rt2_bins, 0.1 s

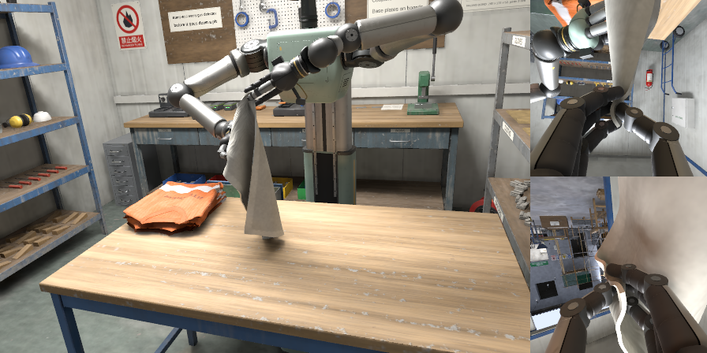R 599 -33 1099, 84 53 -13, -53 85 0, 0, tips 0 -7 146, 23 -5 143, 0 11 149, -23 -2 145. L 563 33 1279, 19 -87 -46, 98 21 0, 0, tips 0 4 142, 23 -3 144, 0 -13 147, -23 -1 144. Base. Camera 1579 657 1449, -81 -48 -33, -49 87 -8

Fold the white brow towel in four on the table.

0 128 128 128 128 128 128 255 128 128 128 128 128 128 128 128 128 128 128 128 128 128 128 128 128 128 255 128 128 128 128 128 128 128 128 128 128 128 128 128 128 128
